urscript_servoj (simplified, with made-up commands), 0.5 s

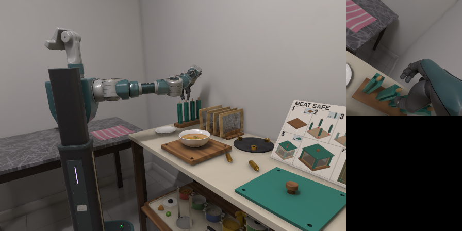R joints 76 83 -59 56 110 -83 -57, 466 -610 208, -1 0 -100, 87 49 -1, 42, tips 15 18 124, 23 75 125, 6 75 125, -10 40 66, -21 39 60. Torso joints 643. Base. Camera -1123 -421 476, 97 -6 -24, -7 -100 -5
servoj([1.3217, 1.4476, -1.0234, 0.9688, 1.9129, -1.4540, -0.9950])
rq_move(144)
set_thumb([0.015, 0.018, 0.124])
set_index([0.023, 0.075, 0.125])
set_middle([0.006, 0.075, 0.125])
set_ring([-0.010, 0.040, 0.066])
set_little([-0.021, 0.039, 0.060])
set_torso([0.643])
set_base([0.000, 0.000, 0.0000])

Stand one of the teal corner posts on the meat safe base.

servoj([1.1908, 1.4752, -1.0589, 0.9922, 2.0197, -1.3274, -1.0577])
rq_move(146)
set_thumb([0.015, 0.019, 0.125])
set_ring([-0.010, 0.041, 0.066])
set_base([0.000, 0.000, -0.0001])
